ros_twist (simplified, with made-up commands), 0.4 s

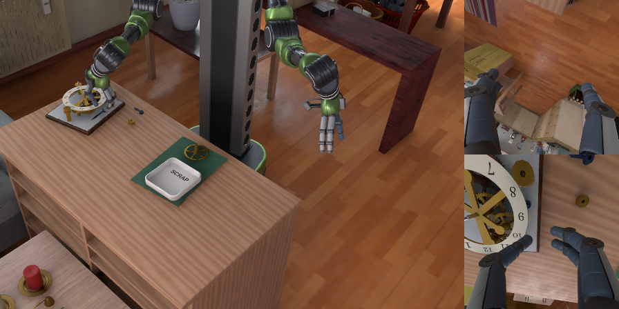R 567 -181 892, 0 0 -100, -12 99 0, 29, tips 0 -23 145, 12 22 146, -12 23 146. L 532 686 1057, 33 34 -88, -94 6 -33, 126, tips 0 75 145, 12 -74 147, -12 -74 147. Base. Camera 1766 919 2073, -68 -31 -67, -46 89 4

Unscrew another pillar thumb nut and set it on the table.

right_twist: {linear: {x: 0.090, y: -0.152, z: 0.038}, angular: {x: -0.01, y: 0.01, z: -0.72}}
right_gripper: {position: 0.029}
right_thumb: {thumb_x: 0.000, thumb_y: 0.000, thumb_z: 0.000}
right_index: {index_x: 0.000, index_y: 0.000, index_z: 0.000}
right_middle: {middle_x: 0.000, middle_y: 0.000, middle_z: 0.000}
left_twist: {linear: {x: 0.000, y: 0.000, z: 0.000}, angular: {x: 0.00, y: 0.00, z: 0.00}}
left_gripper: {position: 0.126}
left_thumb: {thumb_x: 0.000, thumb_y: 0.000, thumb_z: 0.000}
left_index: {index_x: 0.000, index_y: 0.000, index_z: 0.000}
left_middle: {middle_x: 0.000, middle_y: 0.000, middle_z: 0.000}
cmd_vel: {linear: {x: 0.000, y: 0.000}, angular: {z: 0.000}}
